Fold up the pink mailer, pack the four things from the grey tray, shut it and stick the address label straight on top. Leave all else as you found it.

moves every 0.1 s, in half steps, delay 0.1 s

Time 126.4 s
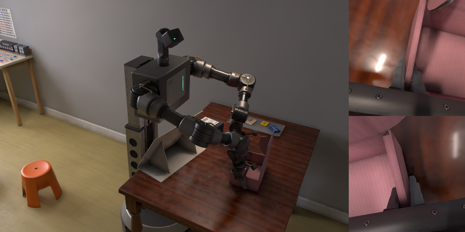C529 R600789575529595486456501410020e536692555 L616783631543588480457500410009e612691692

R484458506
R480446511
R480444511499498497500
R486444507500486494500
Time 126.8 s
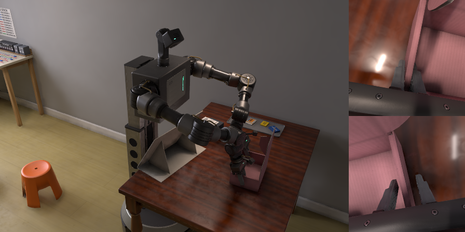C529 R596780576532594485456501410036e534688552 L616783631543588480457500410009e612691693

R490444502501472487500
R492446499502466486500
R494450493504466484500
R498460480504464484500e441476445
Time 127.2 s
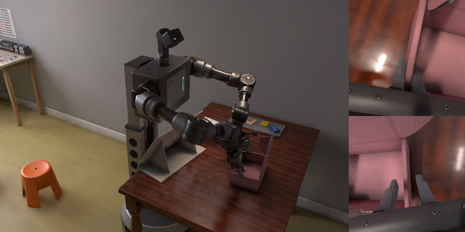C529 R594768577542590493475504403036e527680543 L616783631543588480457500410009e612690693

R499472465502464484500
R500480452502466484500
R501486444504466484500
R503488441504466484500
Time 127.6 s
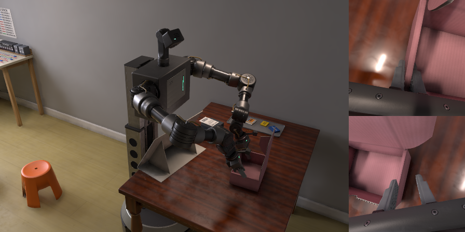C529 R594762569553585507502507400036e513677532 L616783631542588480457500410009e612691693

R505488441502466484500
R507488447502464484500
R513490453502464484464
R524496462502466484500
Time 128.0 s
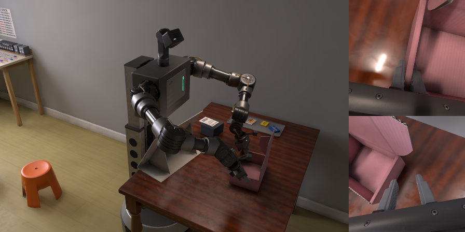C529 R595760558558579521525508404036e501679525 L616783631543588480457500410009e612691693

R536502471502466484500
R548504483502466484500
R555506488502466484500
R557508493502466484500
